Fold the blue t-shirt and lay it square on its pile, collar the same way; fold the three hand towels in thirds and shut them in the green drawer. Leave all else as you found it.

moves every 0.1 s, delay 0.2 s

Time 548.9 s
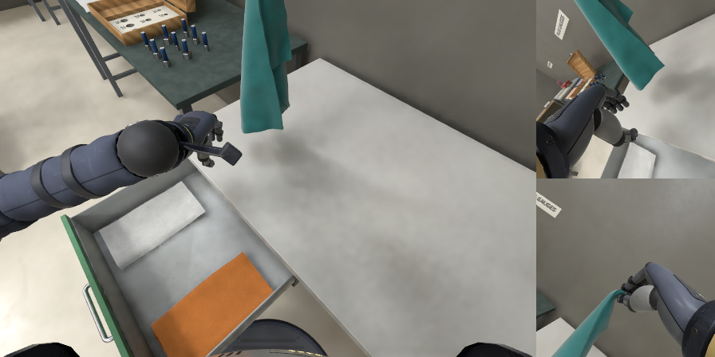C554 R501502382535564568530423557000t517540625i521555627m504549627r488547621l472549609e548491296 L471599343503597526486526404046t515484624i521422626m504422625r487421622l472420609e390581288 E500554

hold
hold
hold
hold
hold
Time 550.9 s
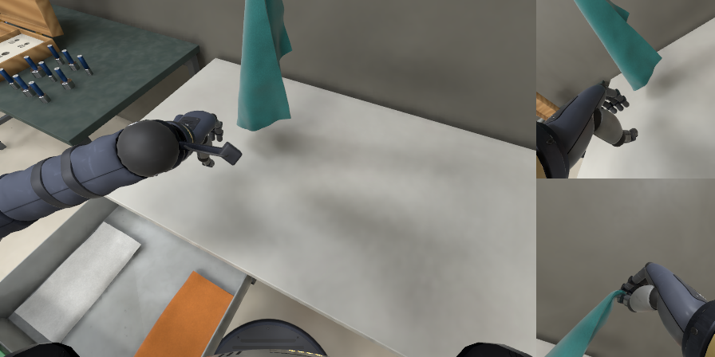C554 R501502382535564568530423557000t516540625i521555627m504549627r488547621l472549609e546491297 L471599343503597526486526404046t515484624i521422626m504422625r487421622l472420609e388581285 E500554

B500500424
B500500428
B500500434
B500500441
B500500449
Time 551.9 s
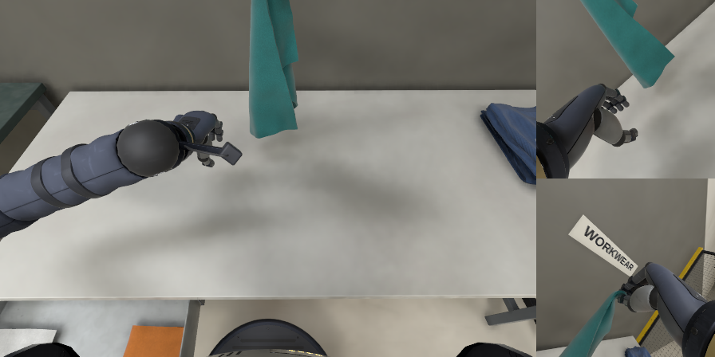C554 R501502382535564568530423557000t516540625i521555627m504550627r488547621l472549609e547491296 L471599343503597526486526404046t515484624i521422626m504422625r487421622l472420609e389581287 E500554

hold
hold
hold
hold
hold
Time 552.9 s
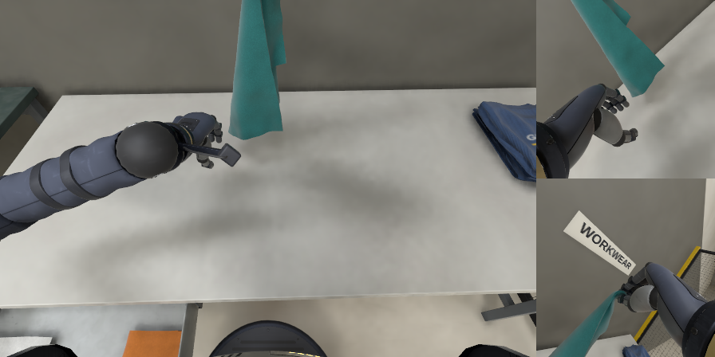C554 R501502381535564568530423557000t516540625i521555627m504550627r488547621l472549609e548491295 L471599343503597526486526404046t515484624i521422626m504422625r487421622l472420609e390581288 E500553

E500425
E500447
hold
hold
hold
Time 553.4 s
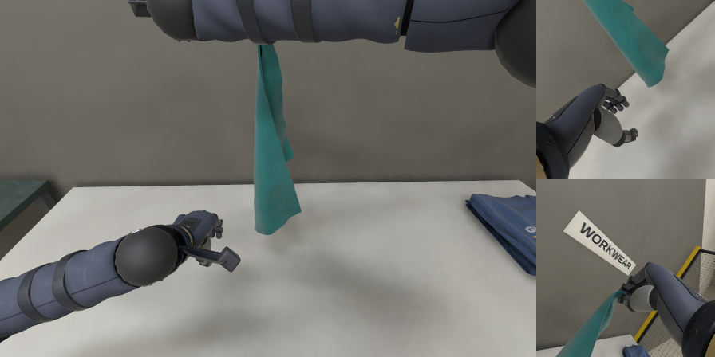C535 R501509377535564568530423557000t516540625i521555627m504550627r488547621l472549609e548498291 L470606338503597526486526404046t515484624i521422626m504422625r487421622l472420609e390589283 E500534

hold
hold
hold
hold
hold
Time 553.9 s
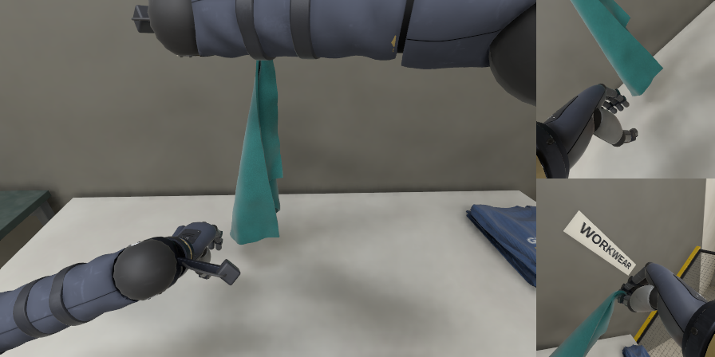C533 R501510377535564568530423557000t516540625i521555627m504550627r488547621l472549609e548499291 L470607338503597526486526404046t515484624i521422626m504422625r487421622l472420609e390589283 E500533

hold
hold
hold
hold
hold
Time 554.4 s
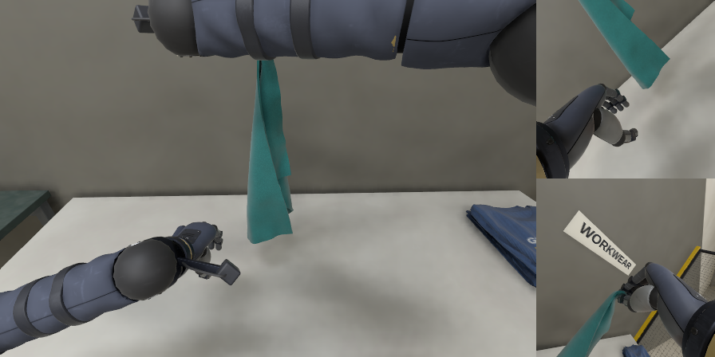C533 R501510377535564568530423557000t516540625i521555627m504550627r488547621l472549609e548499291 L470607338503597526486526404046t515484624i521422626m504422625r487421622l472420609e390589283 E500533

hold
hold
hold
hold
hold
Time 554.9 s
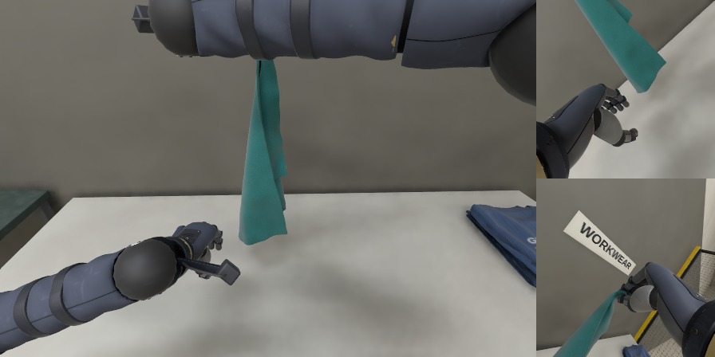C533 R501510377535564568530423557000t516540625i521555627m504550627r488547621l472549609e548499291 L470607338503597526486526404046t515484624i521422626m504422625r487421622l472420609e390589283 E500533

hold
hold
hold
hold
hold
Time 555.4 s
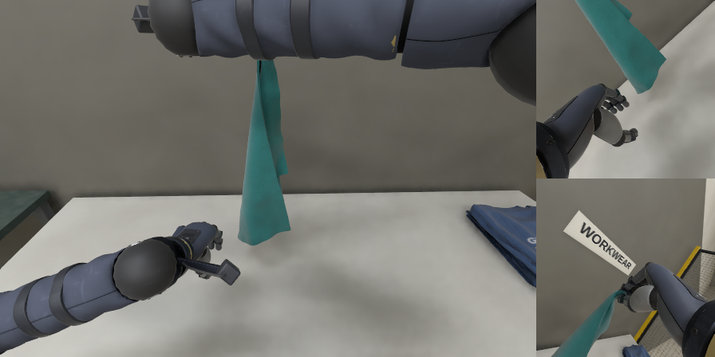C533 R501510377535564568530423557000t516540625i521555627m504550627r488547621l472549609e548499291 L470607338503597526486526404046t515484624i521422626m504422625r487421622l472420609e390589283 E500533

hold
hold
hold
hold
hold
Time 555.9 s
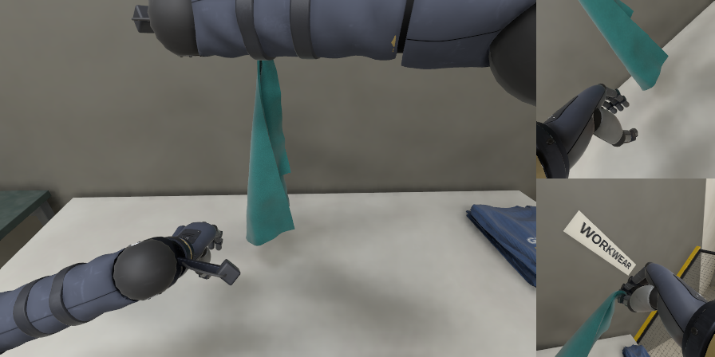C533 R501510377535564568530423557000t516540625i521555627m504550627r488547621l472549609e548499291 L470607338503597526486526404046t515484624i521422626m504422625r487421622l472420609e390589283 E500533

hold
hold
hold
hold
hold
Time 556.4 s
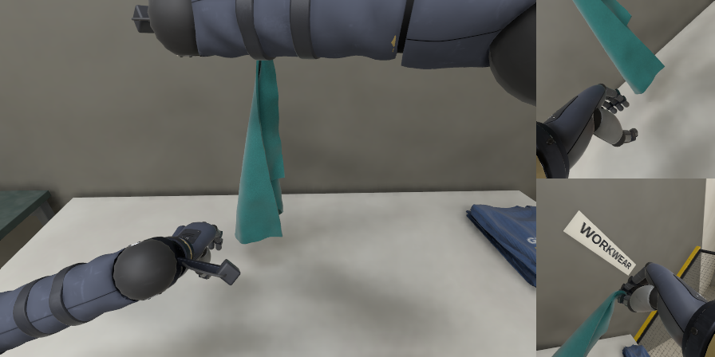C533 R501510377535564568530423557000t516540625i521555627m504550627r488547621l472549609e548499291 L470607338503597526486526404046t515484624i521422626m504422625r487421622l472420609e390589283 E500533

hold
hold
hold
hold
hold
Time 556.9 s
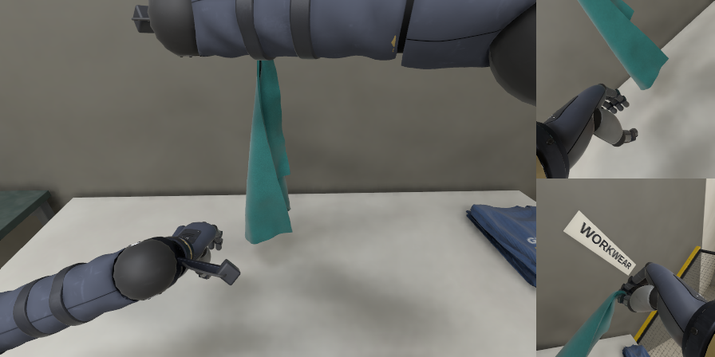C533 R501510377535564568530423557000t516540625i521555627m504550627r488547621l472549609e548499291 L470607338503597526486526404046t515484624i521422626m504422625r487421622l472420609e390589283 E500533

hold
hold
hold
hold
hold
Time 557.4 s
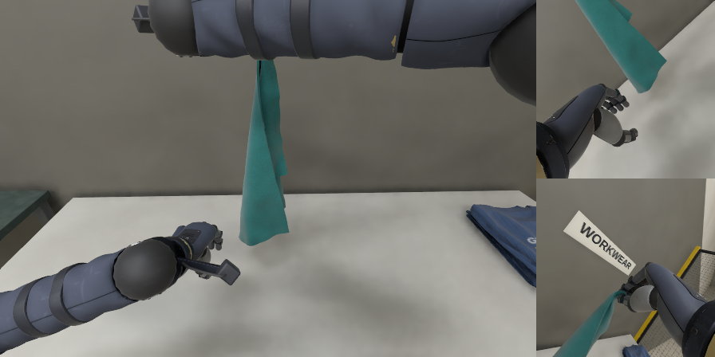C533 R501510377535564568530423557000t516540625i521555627m504550627r488547621l472549609e548499291 L470607338503597526486526404046t515484624i521422626m504422625r487421622l472420609e390589283 E500533

hold
hold
hold
hold
hold
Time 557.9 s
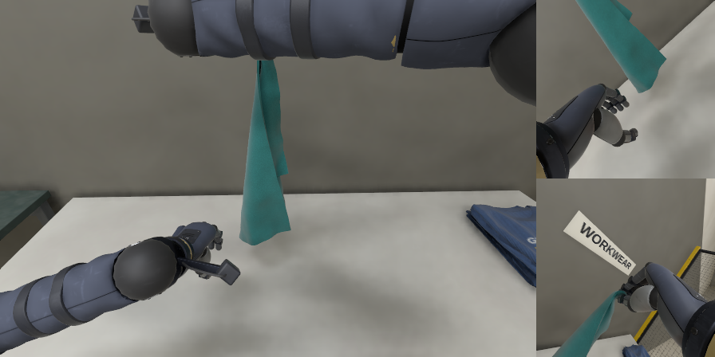C533 R501510377535564568530423557000t516540625i521555627m504550627r488547621l472549609e548499291 L470607338503597526486526404046t515484624i521422626m504422625r487421622l472420609e390589283 E500533

hold
hold
hold
hold
hold
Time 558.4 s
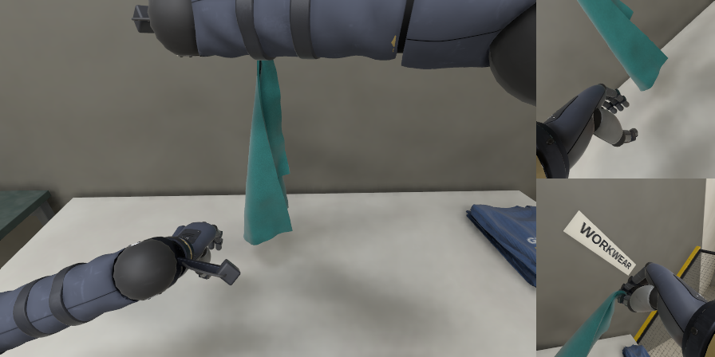C533 R501510377535564568530423557000t516540625i521555627m504550627r488547621l472549609e548499291 L470607338503597526486526404046t515484624i521422626m504422625r487421622l472420609e390589283 E500533

hold
hold
hold
hold
hold
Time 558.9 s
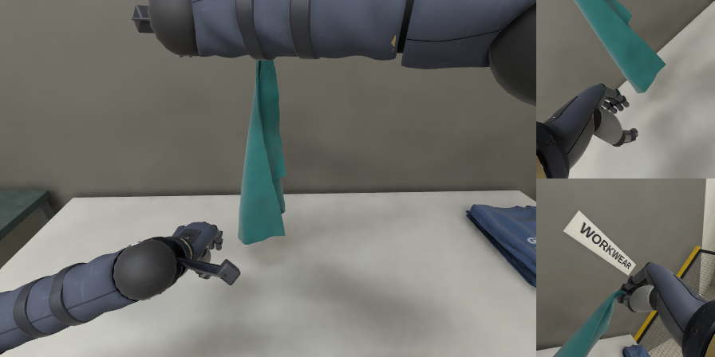C533 R501510377535564568530423557000t516540625i521555627m504550627r488547621l472549609e548499291 L470607338503597526486526404046t515484624i521422626m504422625r487421622l472420609e390589283 E500533

hold
hold
hold
hold
hold
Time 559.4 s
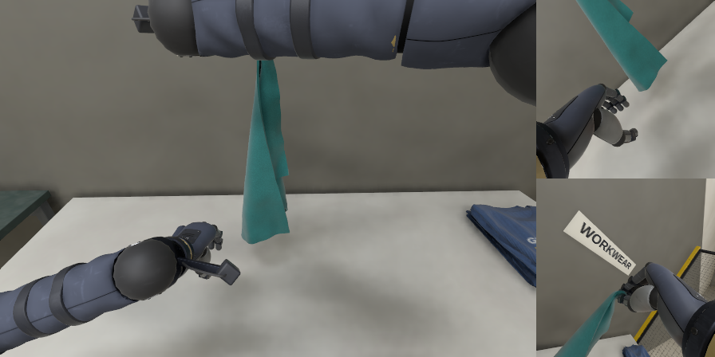C533 R501510377535564568530423557000t516540625i521555627m504550627r488547621l472549609e548499291 L470607338503597526486526404046t515484624i521422626m504422625r487421622l472420609e390589283 E500533

hold
hold
hold
hold
hold
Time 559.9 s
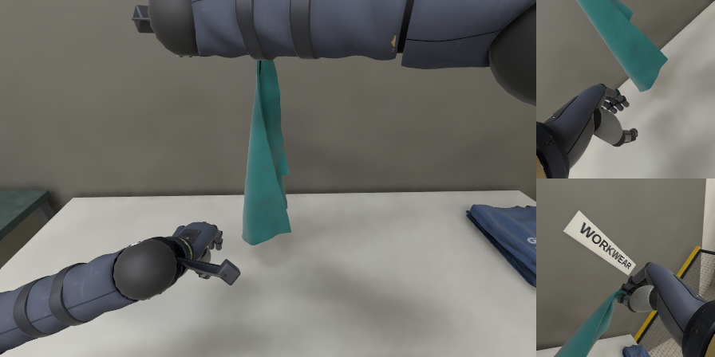C533 R501510377535564568530423557000t516540625i521555627m504550627r488547621l472549609e548499291 L470607338503597526486526404046t515484624i521422626m504422625r487421622l472420609e390589283 E500533

hold
hold
hold
hold
hold
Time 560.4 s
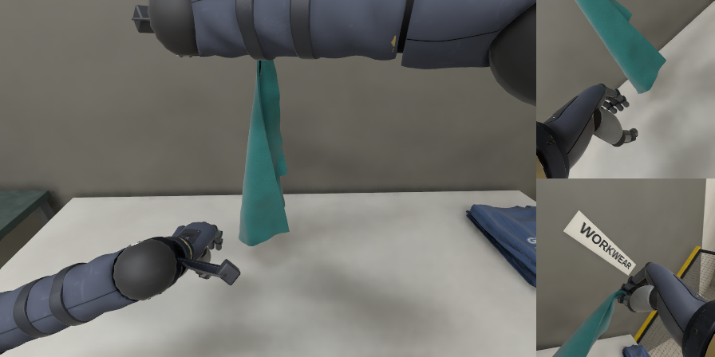C533 R501510377535564568530423557000t516540625i521555627m504550627r488547621l472549609e548499291 L470607338503597526486526404046t515484624i521422626m504422625r487421622l472420609e390589283 E500533

hold
hold
hold
hold
hold
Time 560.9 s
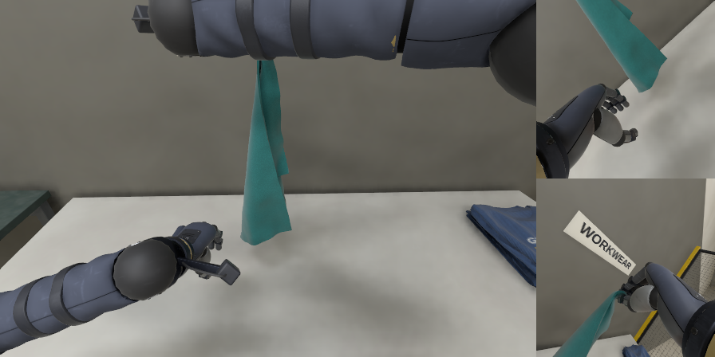C533 R501510377535564568530423557000t516540625i521555627m504550627r488547621l472549609e548499291 L470607338503597526486526404046t515484624i521422626m504422625r487421622l472420609e390589283 E500533

hold
hold
hold
hold
hold
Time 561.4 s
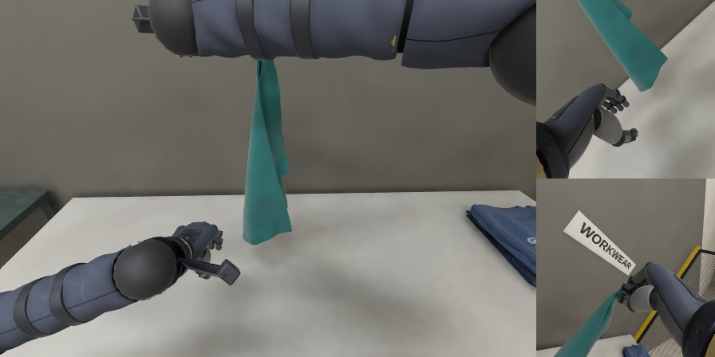C533 R501510377535564568530423557000t516540625i521555627m504550627r488547621l472549609e548499291 L470607338503597526486526404046t515484624i521422626m504422625r487421622l472420609e390589283 E500533

hold
hold
hold
hold
hold
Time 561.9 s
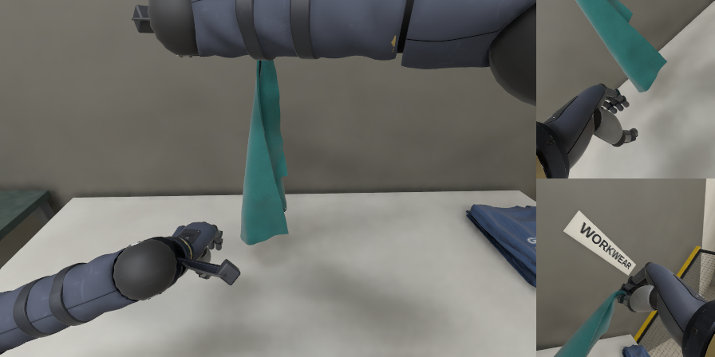C533 R501510377535564568530423557000t516540625i521555627m504550627r488547621l472549609e548499291 L470607338503597526486526404046t515484624i521422626m504422625r487421622l472420609e390589283 E500533

hold
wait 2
R500500498500497500500 L498499500500500499500
R500500496500493500500 L495497500499500497500
R501499494500490500500 L493496500498501495500
R502499493500488500500 L492496500498501494500
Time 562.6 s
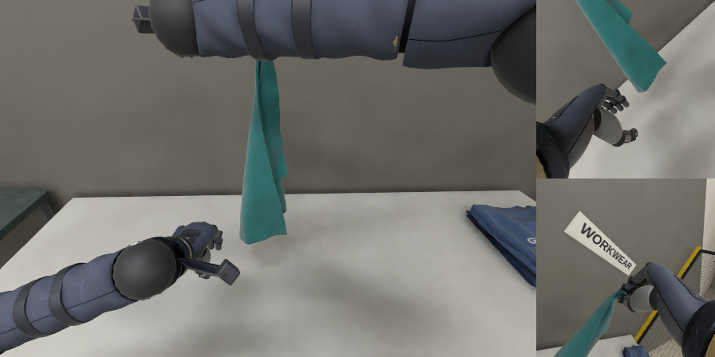C533 R500510377534564569529423557000t516540625i521555627m504550627r488547621l472549609e549499291 L470607338504597526486526404046t515484624i521422626m504422625r487421622l472420609e389589282 E500533

R502499492500487500500 L491496500498501494500
R501500492500486500500 L491495500498501494500
R501500493500486500500e527498495 L491495500498501493500
R501499493500487500500 L491495500498501493500
R501499493499487500500 L491495500498501494500
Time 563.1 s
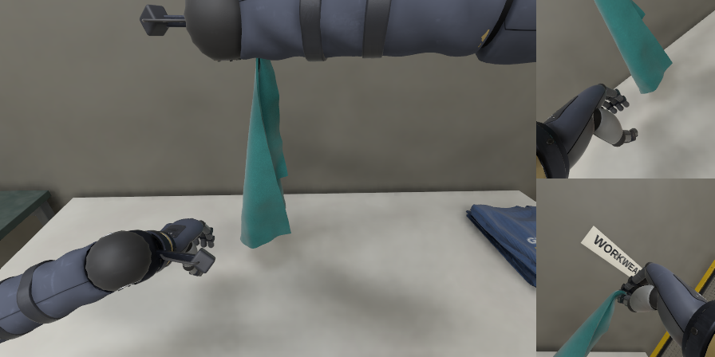C533 R500510373518564575515423562000t516540625i521555627m504550627r488547621l472549609e563497290 L466604338514596522487524404046t515484624i521422626m504422625r487421622l472420609e383586276 E500533

R501500493499486500500 L492495500498501494500
R501500494500486500500 L492495501498501494500
R502500494500486500500 L492495501498501494500
R502500494500486500500e525506495 L493495501498501493500
R502500493500487501500 L493494501498501493500
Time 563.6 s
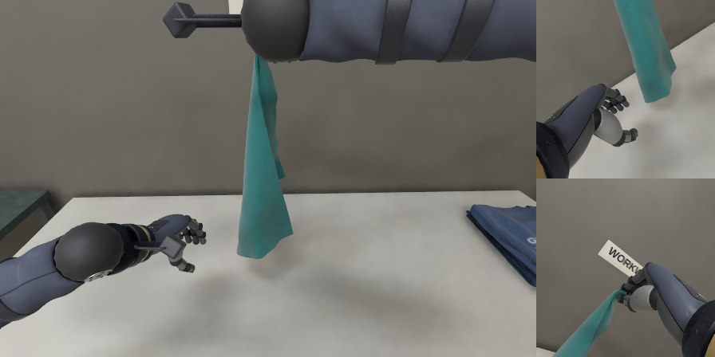C533 R500510370498564577498423564000t516540625i521555627m504550627r488547621l472549609e577498288 L462602338527595518488521403046t515484624i521422626m504422625r487421622l472420609e376583269 E500533

R501499493500487501500 L493495500498501494500
R501499494499486500500 L494495500498501494500
R502500495500486500500 L494495501498501494500
R502500494500487500500 L495495501498501493500
R502500494500487500500 L495495501498501493500
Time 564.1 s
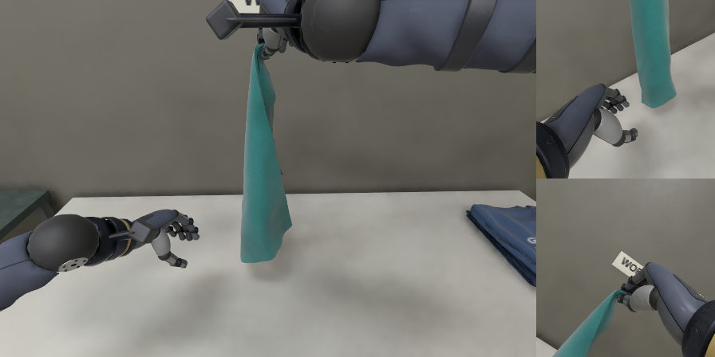C533 R500509366479564574482423562000t516540625i521555627m504549627r488547621l472549609e590503286 L458598338538591514489519402046t515484624i521422626m504422625r487421622l472420609e372579263 E500533

R501500494500486500500e517507495 L495494501498501494500
R501500494499486500500 L495494502498501494500
R502500494499486500500 L496494503498501494500
R502500495500486500500 L496494503497501494500
R502500495500487500500 L496494503498501494500
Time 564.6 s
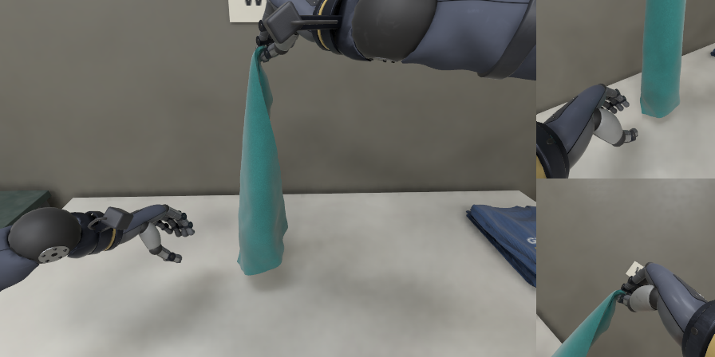C533 R500510363461564566467424555000t517541625i521555627m504549627r488547621l472549609e600507284 L456596339549586509489517402046t515484624i521422626m504422625r487421622l472420609e370577259 E500533

R501500494500487500500 L495494504498501493500
R500500494500486500500e499484484 L495494504498501493500
R498501494499487500500e485463472 L496495503498500495500
R500499496500491501500e473453466 L497496503499500496500
R503495497501493501500e469459469 L497495503499501496500
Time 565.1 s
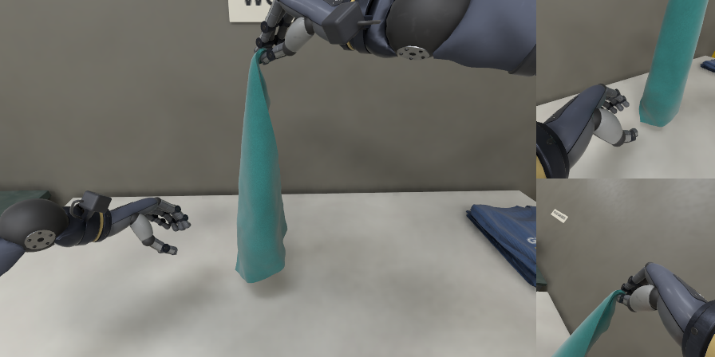C533 R500510359445565553453424545000t517541625i521555627m504549626r488547621l472549609e603506279 L454592341560580504489514402046t515484624i521422626m504422625r487421622l472420609e368575257 E500533

R502498495500490500500e476475482 L497495503498501495500
R502500496499488500500e488491496 L497494505498500494500
R502502496499487500500e496501505 L498495506498501494500
R502502496499486500500e500505509 L498495506498501494500
R501500495500486500500e502508512 L498494505498501494500
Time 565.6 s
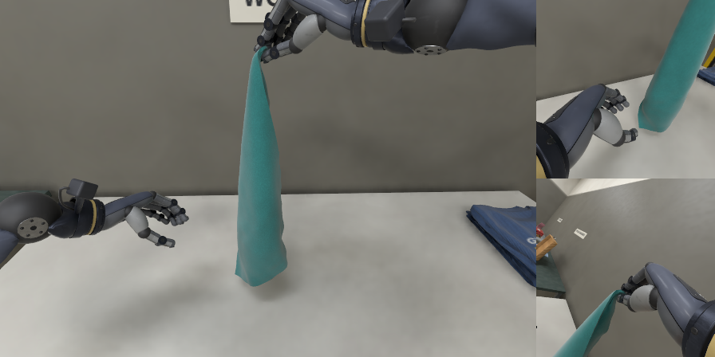C533 R500509357436564542446423535000t517541625i521555627m504549626r488547621l472549609e592490267 L453589343567574502489512401046t515484624i521422626m504422625r487421622l472420609e369575257 E500533

R500500494500487500500e504510514 L497494504498501494500
R500500495500487500500e503511515 L498494504498501494500
R501500495500486500500e502512516 L499495504498501493500
R502500496499486500500e502514517 L499496504498501493500
R501500496499487500500e501514517 L499496504498501494500
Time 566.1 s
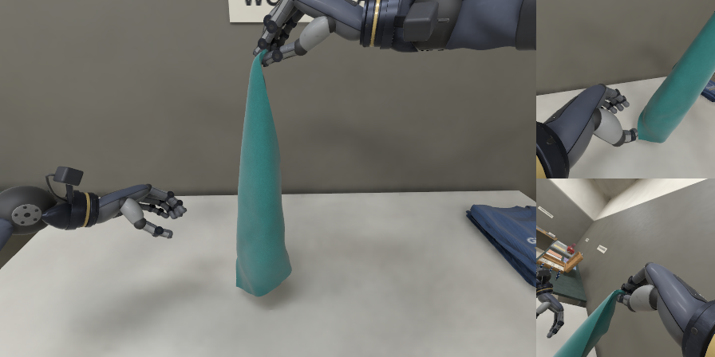C533 R500510353427564524439423520000t518541625i521555627m504548626r488547621l472549609e593494274 L452586345575566497488509401046t515484624i521422626m504422625r487421622l472420609e369576258 E500533

R500500495500487500500e499514517 L500495504498501494500
R500499494500486500500e498515518 L500495503498501494500
R500500495500486500500e496515519 L500496503498501494500
R500500496500487501500e495515519 L501496503498501494500
R500500495500487501500e493515518 L501497504498501494500
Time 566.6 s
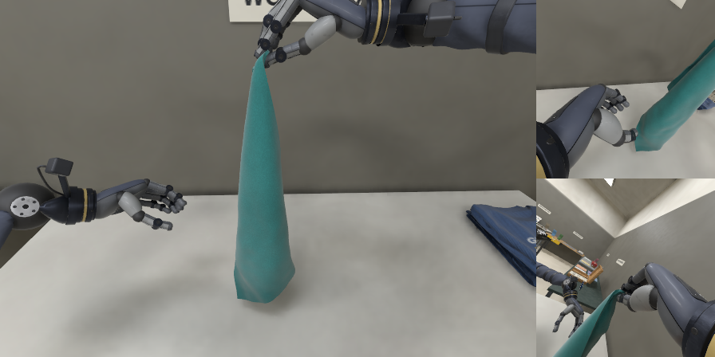C533 R500509350424565505435424504000t518541625i521555627m504548626r488547621l472549609e593501283 L452583347583556493487507401046t515484624i521422626m504422625r487421622l472420609e370579259 E500533

R500500495500486500500e489513517 L501496504498501493500
R499499495499486500500 L502496503498501493500
R499499495499486500500 L501496503498500494500
R499500495500487500500 L502497503498501494500
R499500495500487500500 L502497503498501494500
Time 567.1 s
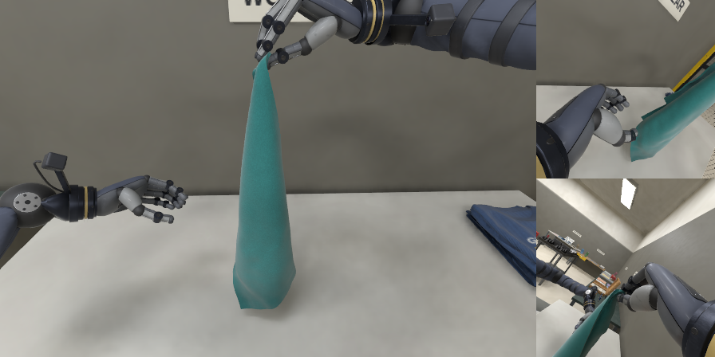C533 R500509346425564483437423486000t518542625i521555627m504548626r488547621l472549609e586510294 L453580349589544490486505401046t515484624i521422626m504422625r487421622l472420609e372583261 E500533

R500500495500486500500 L503497503498501494500e502502503
R499500495500486500500 L503497503498501493500
R499500494500486500500 L503497503497501493500
R498500494500487500500 L504497502498501494500
R498499495499487500500 L504497503498501494500
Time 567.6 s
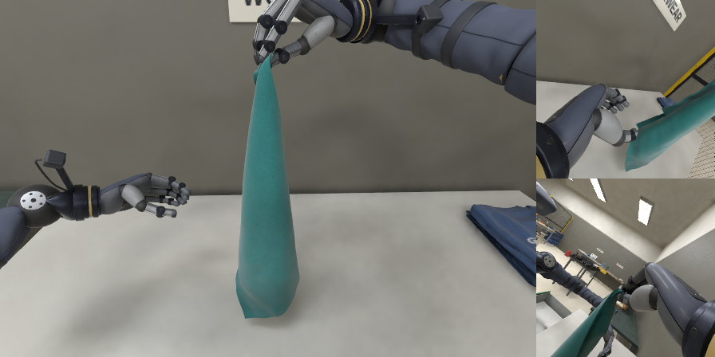C533 R500510343431564466442424471000t519542625i521555627m504547626r488547621l472549609e577514300 L454578351593534487485503401046t515484624i521422626m504422625r487421622l472420609e374585262 E500533

R499499495499486500500 L504497503498501494500
R499500496500489500500 L503498502498500495500
R499500497500492500500 L502499501499500496500
R500499497500495500500 L502498500
L502499500
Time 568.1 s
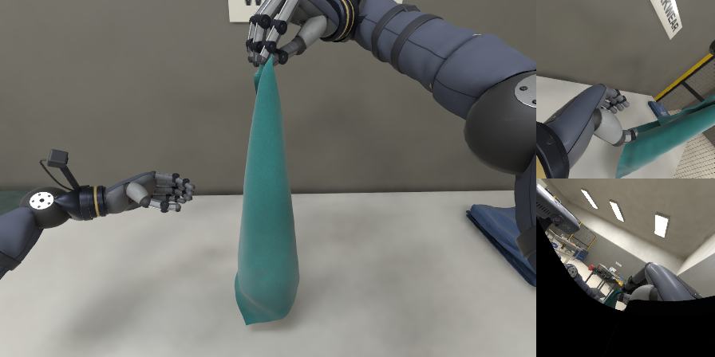C533 R500510340442564450451424458000t519543625i521555627m504547626r488547621l472549609e558521306 L456576352596522484484500401046t515484624i521422626m504422625r487421622l472420609e377589264 E500533

R501500499
hold
hold
hold
hold
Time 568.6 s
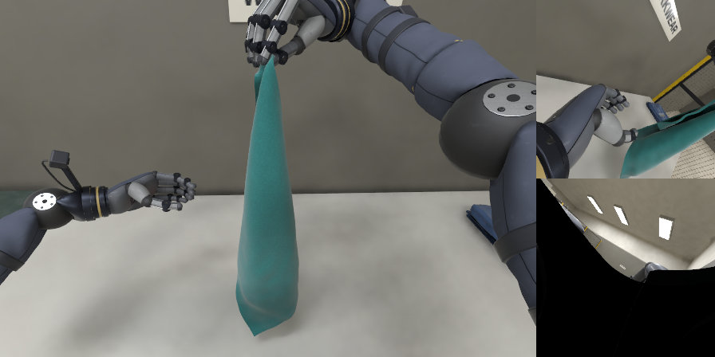C533 R500510339443564449452424457000t519543625i521555627m504547626r488547621l472549609e557522307 L457576353596521484483500401046t515484624i521422626m504422625r487421622l472420609e377589265 E500533

hold
hold
hold
hold
hold
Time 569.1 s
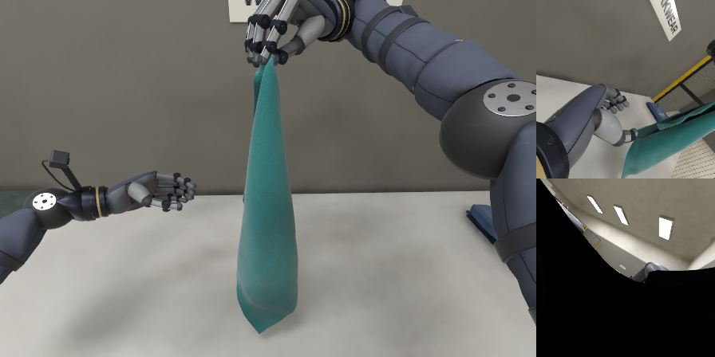C533 R500510339443564449452424457000t519543625i521555627m504547626r488547621l472549609e557522307 L457576353596521484483500401046t515484624i521422626m504422625r487421622l472420609e377589265 E500533

hold
hold
hold
hold
hold
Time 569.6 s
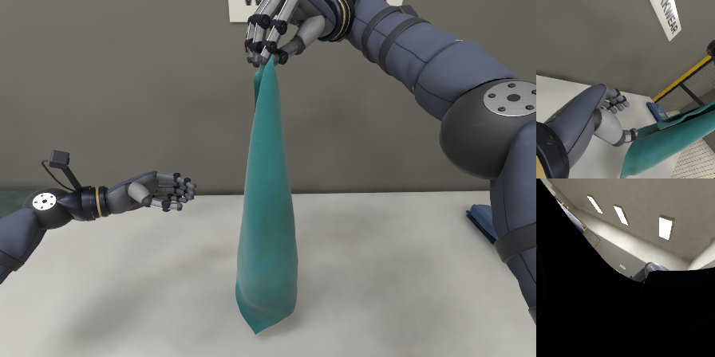C533 R500510339443564449452424457000t519543625i521555627m504547626r488547621l472549609e557522307 L457576353596521484483500401046t515484624i521422626m504422625r487421622l472420609e377589265 E500533

hold
hold
hold
hold
hold
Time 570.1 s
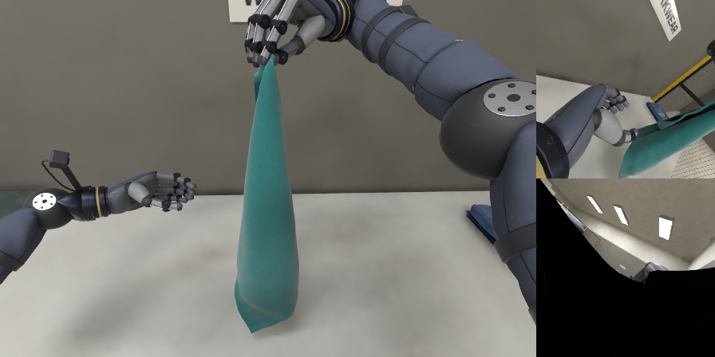C533 R500510339443564449452424457000t519543625i521555627m504547626r488547621l472549609e557522307 L457576353596521484483500401046t515484624i521422626m504422625r487421622l472420609e377589265 E500533

hold
hold
hold
hold
hold
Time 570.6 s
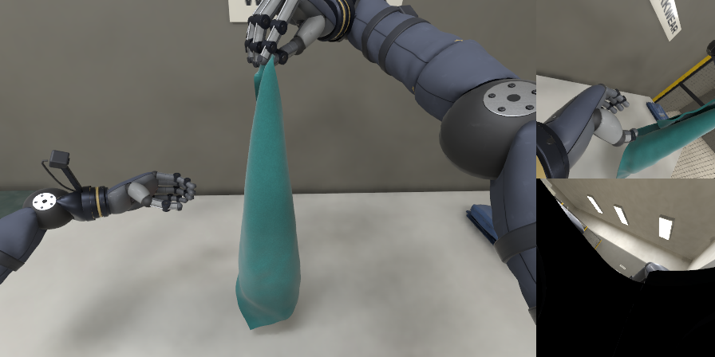C533 R500510339443564449452424457000t519543625i521555627m504547626r488547621l472549609e557522307 L457576353596521484483500401046t515484624i521422626m504422625r487421622l472420609e377589265 E500533

hold
hold
L505498503500502500500t500495500i500506500m500505500r500505500l500506500
L511495506499504499500
L517493508499505499500t500495500i500506500m500505500r500505500l500505500
L521493508500506500500t500499500i500501500m500501500r500504500
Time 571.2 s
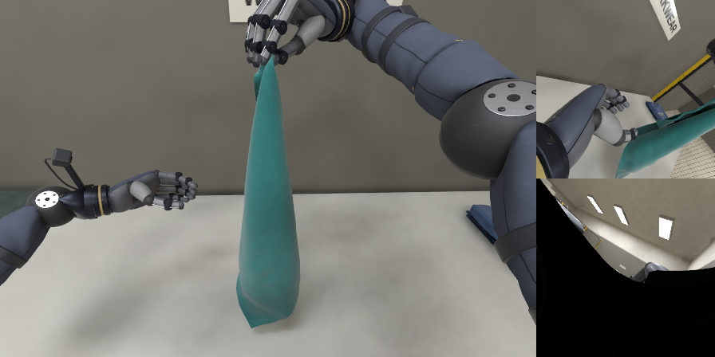C533 R500510339443565449452424457000t519543625i521555627m504547626r488547621l472549609e557522307 L458575354596521482481500402042t515482624i521425626m504425625r487424622l472423609e378589266 E500533

L523493507500506499500t500494499i500504499m500502499
L522494505500506499500t500498500i500501500m500501500
L521495504500507499500t500496500i500503500m500502500
L520496503500507499500t500501500i500499500m500500501
L521497502499507499500i500499500
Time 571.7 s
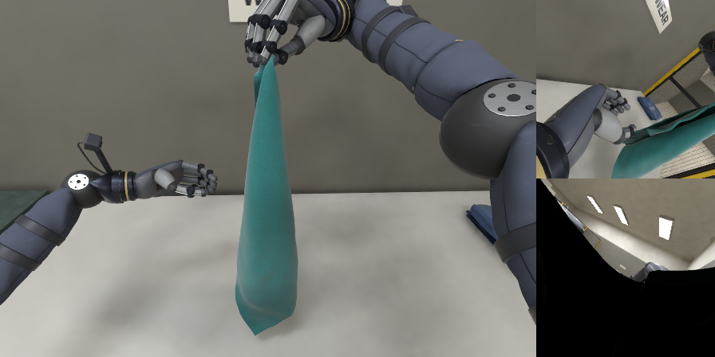C533 R500510339443564449452424457000t519543625i521555627m504547626r488547621l472549609e557522307 L469572357594519471470500405032t515476624i521430625m504429625r487429622l472426609e386591277 E500533

L521498500499507499500
L520499496499509498500
L519500492499510498500
L515500492500508498500
L510500493500505499500
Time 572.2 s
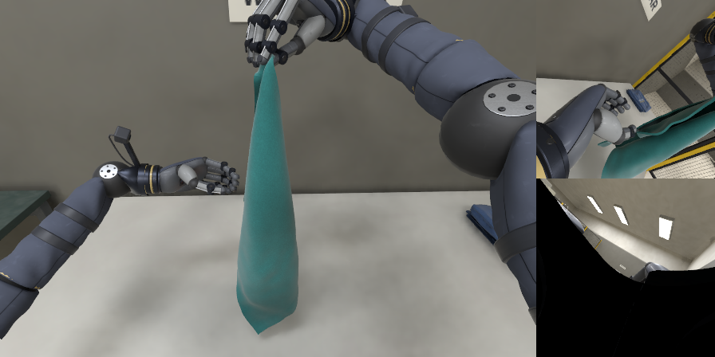C533 R500510339443564449452424457000t519543625i521555627m504547626r488547621l472549609e557522307 L480571356588515456455499411033t515477624i521430625m504429626r487429622l472426609e395592286 E500533

L504500496
L501500498500501500500
L500500499
hold
hold
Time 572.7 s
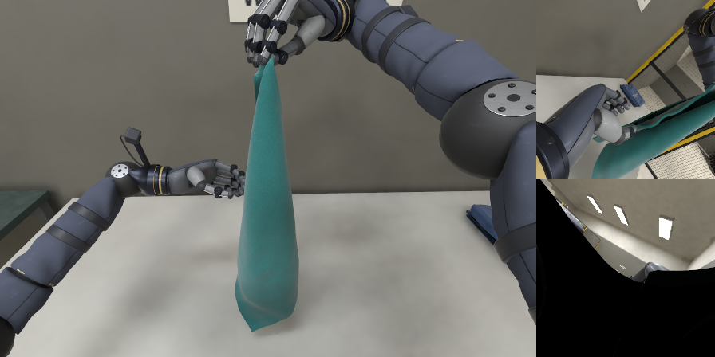C533 R500510339443564449452424457000t519543625i521555627m504547626r488547621l472549609e557522307 L484571353585514450449500414033t515477624i521430625m504429626r487429622l472426609e398593289 E500533

hold
hold
hold
hold
hold
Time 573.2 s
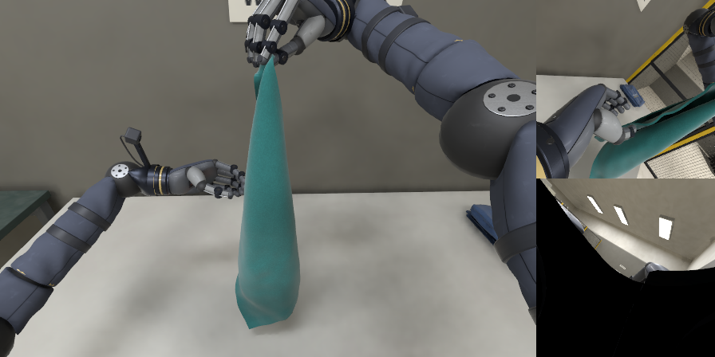C533 R500510339443564449452424457000t519543625i521555627m504547626r488547621l472549609e557522307 L484571353585514450449500414033t515477624i521430625m504429626r487429622l472426609e398593288 E500533

L503501500500501500500
L507503500500503499500
L510504500500504499500
L512505499500505500500
L513504498500505500500
L512503498500505500500e508498507
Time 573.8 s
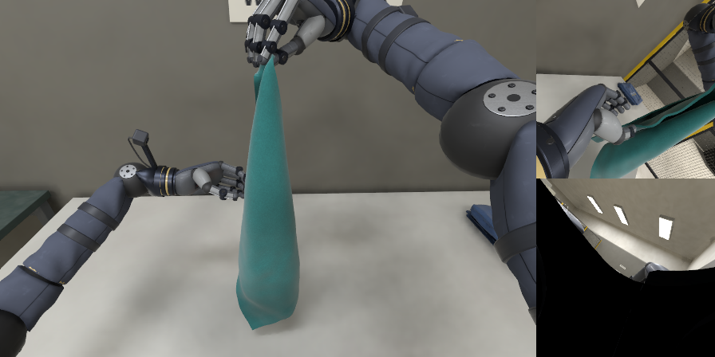C533 R500510339443564449452424457000t519543625i521555627m504547626r488547621l472549609e557522307 L488573353582514445444500417033t515477624i521430625m504429626r487429622l472426609e402594291 E500533

L511502496500504500500
L511501495500503500500
L511501494
L511501493500501500500
L509501494500501500500
